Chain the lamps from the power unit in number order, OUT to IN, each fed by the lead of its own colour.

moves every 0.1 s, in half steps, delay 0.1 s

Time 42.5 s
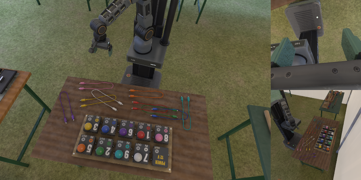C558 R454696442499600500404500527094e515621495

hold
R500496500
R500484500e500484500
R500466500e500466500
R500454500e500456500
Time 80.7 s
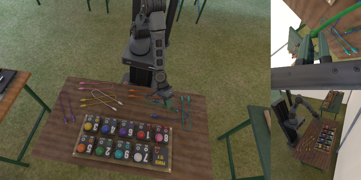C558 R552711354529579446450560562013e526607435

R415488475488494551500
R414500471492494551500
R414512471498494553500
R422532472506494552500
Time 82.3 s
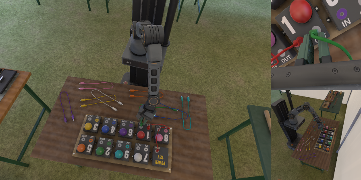C558 R520746341474587458415500553013e526633409

R498512500
R496522497
R498522498
R500516498
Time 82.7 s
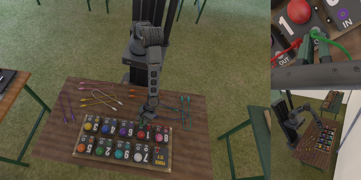C558 R520749340474587458415500553013e526635408

R500516502
R500518502
R499524504
R499528504
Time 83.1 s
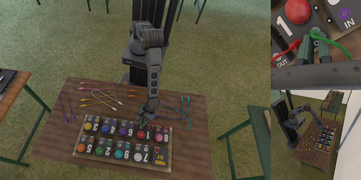C558 R520751340473586456415501553013e527637407

R499528504
hold
hold
R499510504504500499504
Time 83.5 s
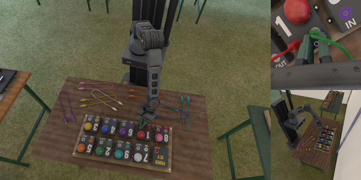C558 R520752340473586456415501553013e527638406

R500502502504500499510
R500500502
hold
R500500502502500498500
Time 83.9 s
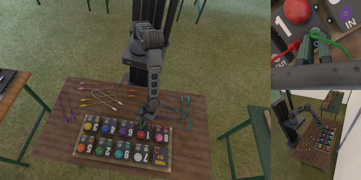C558 R520752340473586457415500553021e527637407

hold
hold
R502496502
R506476509
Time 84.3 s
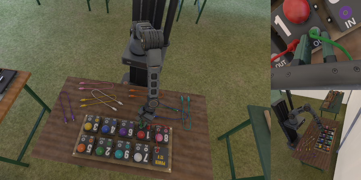C558 R520752340474587458415500553023e527637407

R513456519498498498500
R516444524494502480500
R518444522491508464540
R515446517493512454540
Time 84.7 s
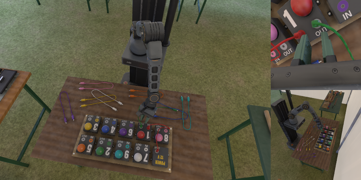C558 R523741345484588455417514554023e525626413

R515448515494514450540
R514448511494516448540
R514448513498516447540
R513448515504514448540
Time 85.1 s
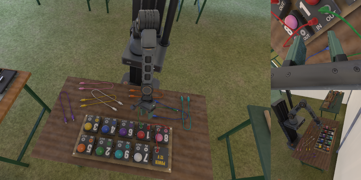C558 R526730347512586451435544562054e519618421

R515448519508512449536
R516450520512510449500
R520456522516508450500
R527476526524506452500
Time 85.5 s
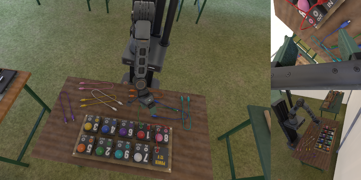C558 R530719352540581457459558570090e513613426

R531494527529504455500
R531508527535502458500
R530510524538498463500
R530512524540496465500
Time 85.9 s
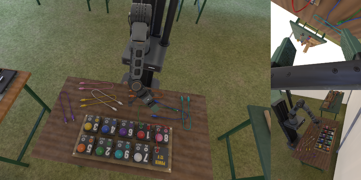C558 R536719358564573475478549584090e511617422

R528512524541496467500
R528512524545494470500
R528514522546490473500
R528514522545486476500
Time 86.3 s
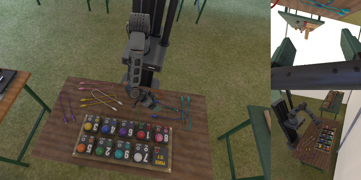C558 R543722363579561500482523595090e509625414

R528516522544486482500
R532518525535486489500
R531518527522488494500
R521512518509494498500
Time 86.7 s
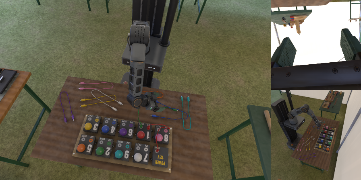C558 R549726368583551523473501596090e512634408

hold
hold
R500500500500500500500
R502502500500500500466
R508518510504498499500
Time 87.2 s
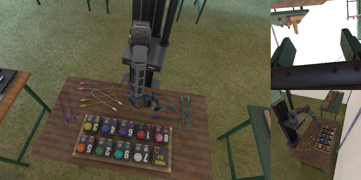C558 R550726369583550524473500596090e512634408

R517532518508498500500
R518536520505514495500
R515530515500532492500
R511526515498542491500
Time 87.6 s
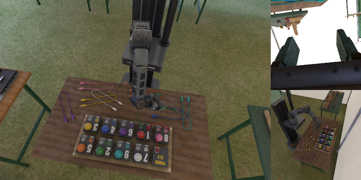C558 R553733372586547520479497598066e513637406

R512526513496544497500
R514528513495546505500
R515530515494542509500
R517532518498526510500
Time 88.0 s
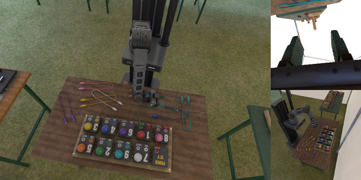C558 R556738375588547490511500599056e514635407

R517534518503510507500
R512522513
R503508505502500500500
hold
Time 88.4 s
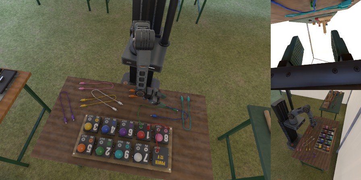C558 R559744378585550483519500598056e517637406

hold
R528512493499500496471
R554526486498500491500
R567532483498502487500
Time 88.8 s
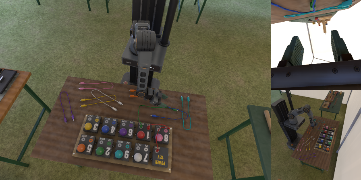C558 R565747376586547483519500598056e521641404

R565532482498502487500
R564530484498502489500
R562532484498504489500
R543536488
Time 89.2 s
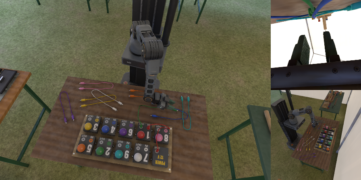C558 R578753373590540482520499598027e530651401

R519540496
R504532499498500500500
R500520500
R498510500
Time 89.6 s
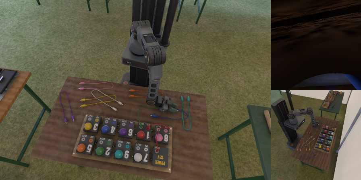C558 R581760372590539481521500598027e533658400

hold
hold
hold
R496500497
R493500495
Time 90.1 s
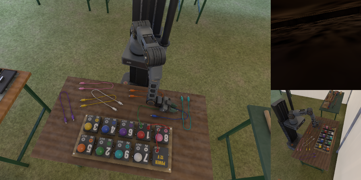C558 R581761372590539481521500598027e532659400

hold
hold
hold
R502504502
R504508503
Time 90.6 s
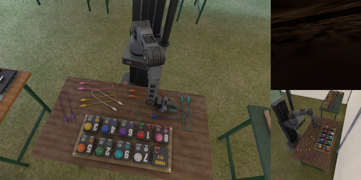C558 R580761371590539481521500598027e532659400

hold
hold
R502504500500500498473
hold
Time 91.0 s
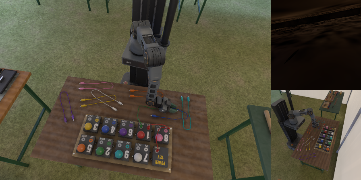C558 R580761372590539481521501598027e532659400

hold
hold
hold
hold
hold
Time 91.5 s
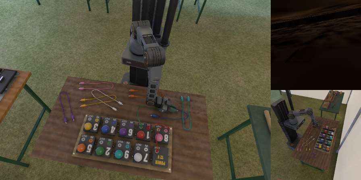C558 R580761372590540481521501598013e532659400

hold
hold
hold
R502504502500500498510
R502504502500500498506
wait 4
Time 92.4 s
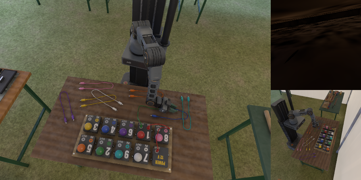C558 R580761372590540481521501598019e532659400

R504502501
hold
hold
R504504501
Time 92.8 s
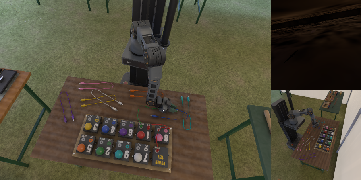C558 R580761372590540481521501598019e532659400

hold
hold
R504502501501500496481
hold
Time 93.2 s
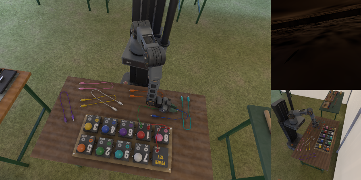C558 R580761372590540481521501598019e532659400

hold
R502504500
hold
hold
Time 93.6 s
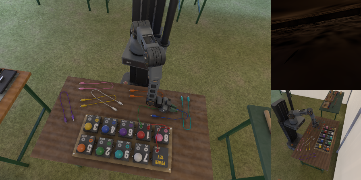C558 R581761372590539481521500598013e532659400

hold
hold
R502504500500500498510
R502504500500500498506
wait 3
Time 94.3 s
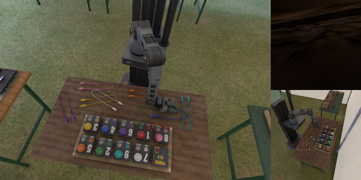C558 R581761372590540481521500598023e532659400

hold
R500502500
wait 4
R500504502500500498481
hold
hold
hold
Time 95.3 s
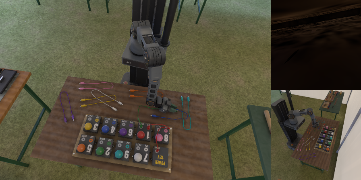C558 R581761372590540481521500598019e532659400

hold
hold
hold
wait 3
R500476500498500498500
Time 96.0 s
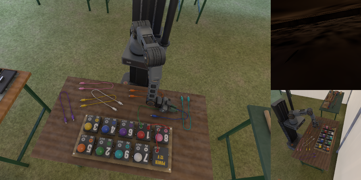C558 R581761372590540481520500598013e532659400

R498448500494500499500
R491426496483500513500
R481418492472500529500
R474418487466500536500
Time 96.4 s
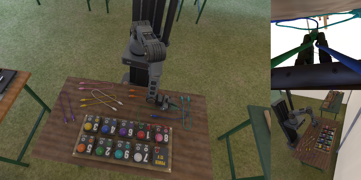C558 R579750371587543477520510597013e532643405

R467422483464500540500
R463426480463500542500
R460430478465500542500
R451436472467500542500
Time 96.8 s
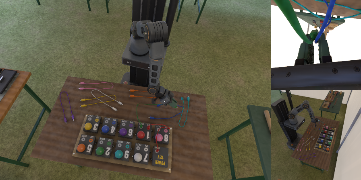C558 R572733367572559463513540591013e529623417

R440444465469502545500
R431452460472502547500
R422458454476504548500
R413466448482506551500
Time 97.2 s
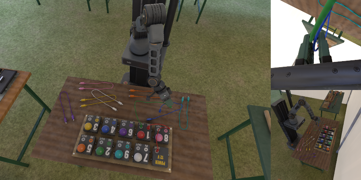C558 R559722360550570449496561579013e525612428

R407472445487506553500
R400476439493506554500
R400482439498506553500
R425488455501504537500
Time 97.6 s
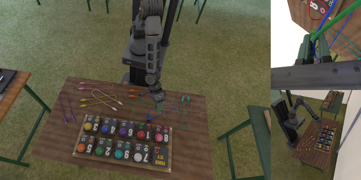C558 R538716348519579441475562575013e522611430

R458494473500502520500
R471494480500502512500
R476496485502502511500
R478498487504502509500
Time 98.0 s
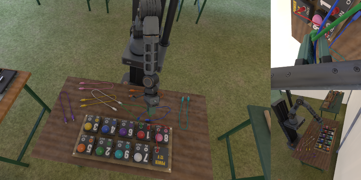C558 R529715343505581442467557576013e521611428

R478498487504500509500
R476496485504500509500
R476496485504500509500
R476496487502502509500
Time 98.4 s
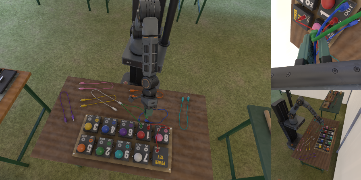C558 R524714340499583444464552577013e520612427

R473496484502502511500
R443496468510502520500
R409494447518502532500
R388498437524504533500
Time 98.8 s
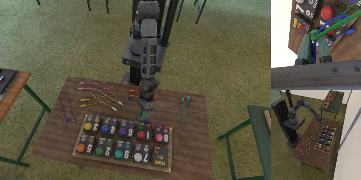C558 R514713335488585449459543580013e518616422

R386504436525504529500
R388514439528502524500
R391524442529500518500
R402546448530498512500
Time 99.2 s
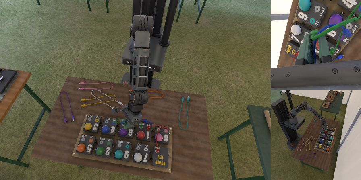C558 R491715321470589467454517587013e511631410

R417570457529496506500
R439596467520498502500
R459612480508500502500
R476600487502502502500
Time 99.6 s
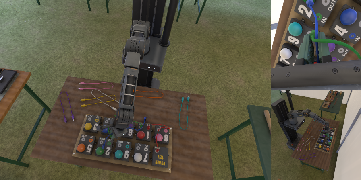C558 R475731313468593483453500588013e504657399

R485578491
R491546494498502500500
hold
R500500500
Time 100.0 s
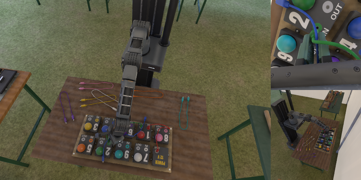C558 R472745312467593483454500589013e503668398

hold
hold
hold
hold
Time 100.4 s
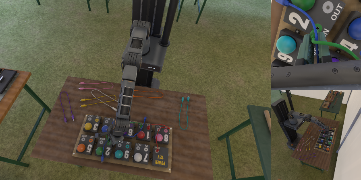C558 R472745312467593483454500589013e503668398

R496512501500498502500
R491522502497498504500
R493524503497500504500
R498516502
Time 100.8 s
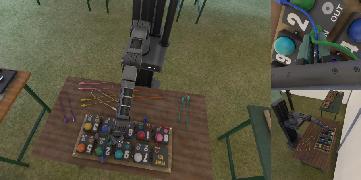C558 R471748312466592482453500588013e503669398

R502516502
R502518502
R501524504
R501528504
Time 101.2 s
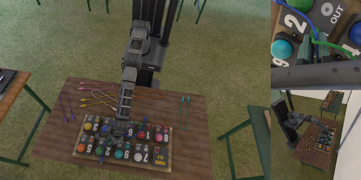C558 R471751312465591481453500588013e503671398

R501526504
hold
hold
hold
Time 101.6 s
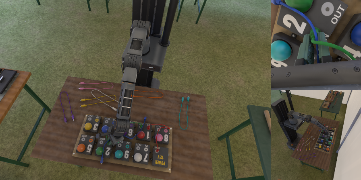C558 R471752312464591480453501588013e503672398

R502510502503500496504
R500502500503500496510
R500500500
hold
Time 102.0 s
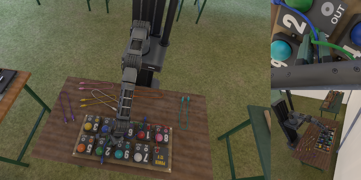C558 R471752312465592481453500588022e503672398

hold
R502496500
R505488503
R507478505
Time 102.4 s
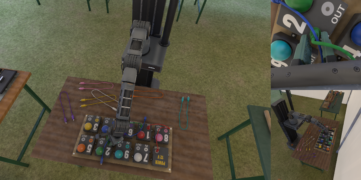C558 R471751312465592481453500588023e503670398

R509470504
R509470504
R509472506
R509474506
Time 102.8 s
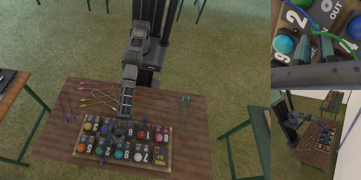C558 R473745313465592481453500588023e504663398

R505484503
hold
R500500500
hold
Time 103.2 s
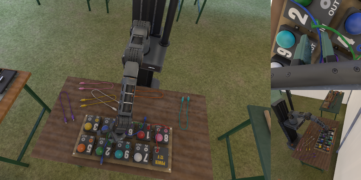C558 R474743314465592481453500588023e504661399

hold
R502504500500500500491
R504508503500500500477
hold
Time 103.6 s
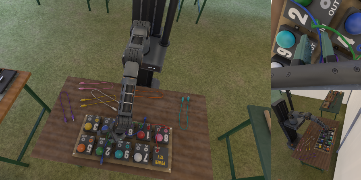C558 R474743314465592481453500588023e504661399

R502502500
hold
hold
hold
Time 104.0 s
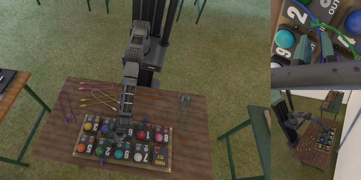C558 R475744314465592481453500588021e504661399

hold
hold
hold
hold
